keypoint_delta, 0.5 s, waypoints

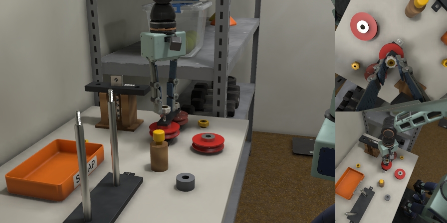R -13 303 900, 0 100 -1, -81 0 -58, 28. Base. Camera 405, 0 34 94, 100 1 0

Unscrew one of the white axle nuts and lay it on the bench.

R540490510501500463499500537 B500500500
